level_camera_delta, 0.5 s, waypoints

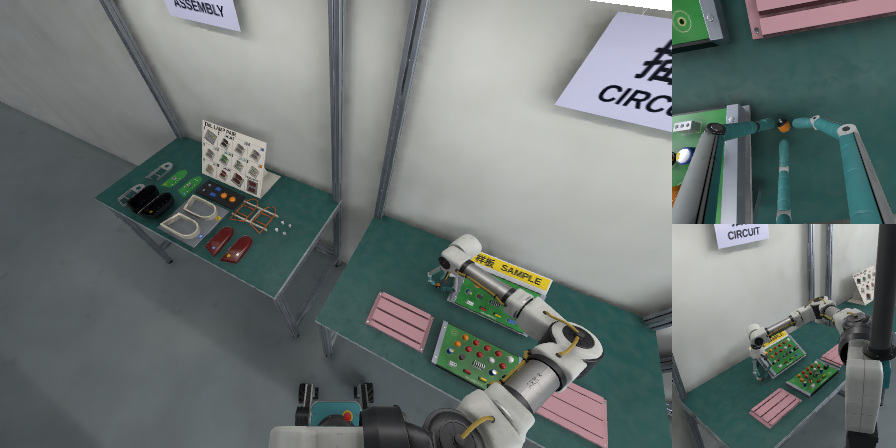R 431 1088 472, 0 100 0, -39 0 92, 32, tips 0 -23 199, 19 11 200, -20 11 200. Base. Camera 1880, 0 81 58, 100 1 0

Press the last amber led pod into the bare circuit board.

R500519500500500500501t500500500i501500500m500500500 B500500500
